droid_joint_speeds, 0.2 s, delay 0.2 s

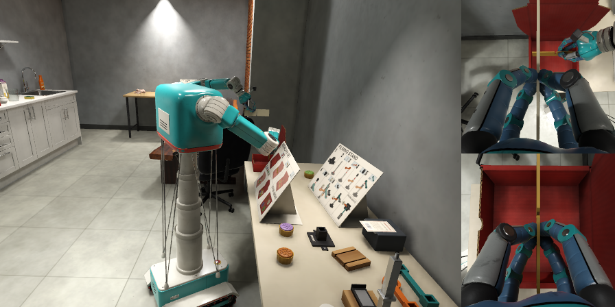R joints 52 19 -53 70 -120 50 -59, 560 9 112, 31 56 -76, 36 -81 -46, 0, tips 0 -7 122, 7 0 123, 0 7 122, -8 0 123. L joints 77 59 -60 118 -112 69 3, 508 136 371, 55 -32 -77, 12 -88 45, 0, tips 0 7 122, 7 0 122, 0 -7 123, -8 0 122. Torso joints 567. Base. Camera -519 -1413 700, 46 83 -32, 88 -48 3

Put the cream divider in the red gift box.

[-0.07, -0.13, -0.05, -0.33, 0.07, -0.23, -0.25, 1.00, 0.000, 0.000, 0.000, 0.000, 0.000, -0.005, 0.000, 0.000, 0.000, 0.000, 0.000, -0.005, 0.00, 0.00, 0.00, 0.00, 0.00, 0.00, 0.00, 1.00, 0.000, 0.000, 0.000, 0.000, 0.000, 0.000, 0.000, 0.000, 0.000, 0.000, 0.000, 0.000, 0.000, 0.000, 0.000, 0.00]
